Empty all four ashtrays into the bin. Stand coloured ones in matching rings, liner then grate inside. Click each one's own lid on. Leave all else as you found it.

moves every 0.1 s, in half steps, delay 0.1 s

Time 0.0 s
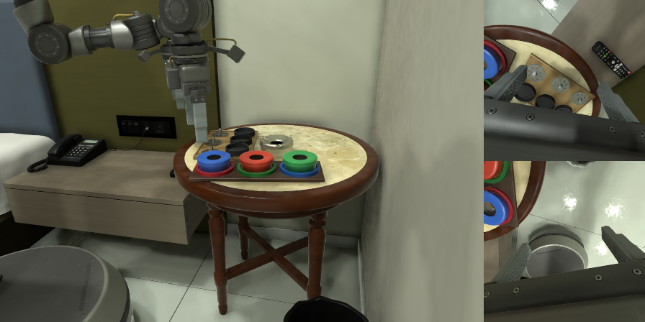C523 R479557417500600500527500404110e469465363 L454565511500600500473500596110e377519502

hold
R497500501
R490504509503496503500
R475508521508492507500
R459510536513488511500e488526498
R443512552519482513500e481540500
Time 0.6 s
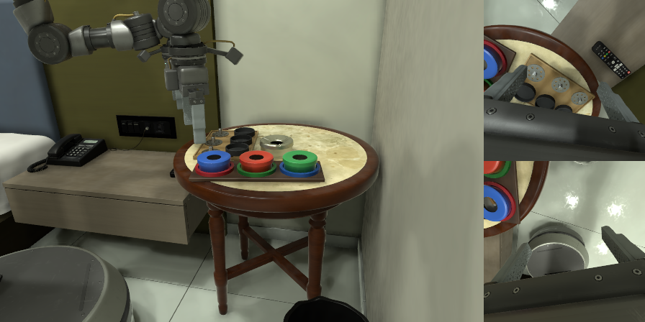C523 R476558420496600504531504405110e468468363 L454565511500600500473500596110e377519502

R428514565526476516500e477548500
R415512576532474518500e471554498
R408504586537472520500e463564497
R401496592546470521500e455570496
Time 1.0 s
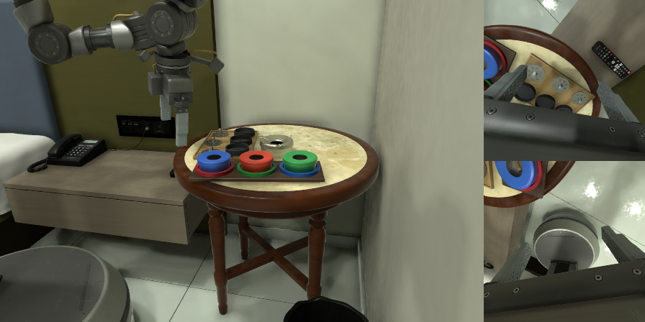C523 R460561435483596521544527414110e462479363 L454565511500600500473500596110e377519502

R399484598553470519500e445574493
R401472598558472515500e436576490
R411458593563476508500e428578487
R421448589569480504500e417580483
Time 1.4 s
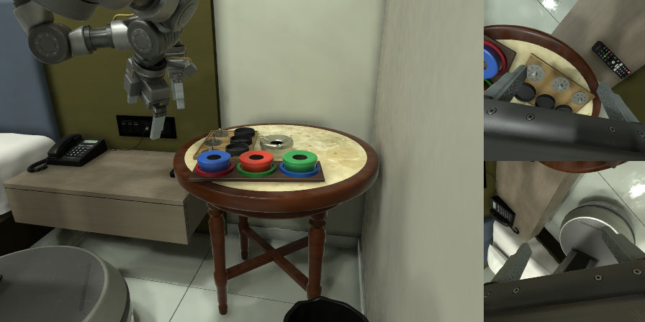C523 R439557455464579550555561443110e449495361 L454565511500600500473500596110e377519502

R440438578573488499500e409576482
R460432564573496492500e401572479
R479432546571504485500e392566476
R499436525568512478500e388560475
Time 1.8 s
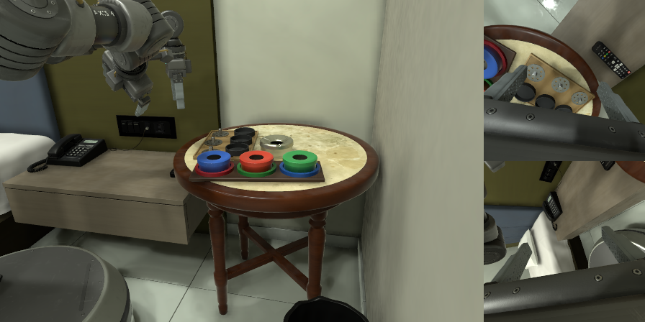C523 R429545469460551576560578479110e435506359 L454565511500600500473500596110e377519502

R519442507563522472500e380552474
R534454487555530466500e375544474
R543468469545538463500e375534474
R547484451536542460500e375524474
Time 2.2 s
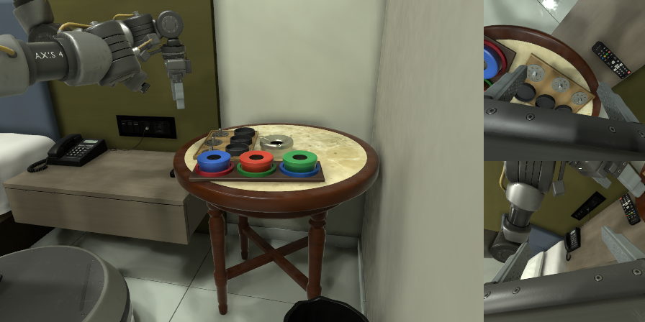C523 R433532470483515597576565503110e405519352 L454565511500600500473500596110e377519502

R548498437524546458500e378514478
R545510423515548459500e382506481
R540518412506546460500e388500481
R533522408499544461500e397494484
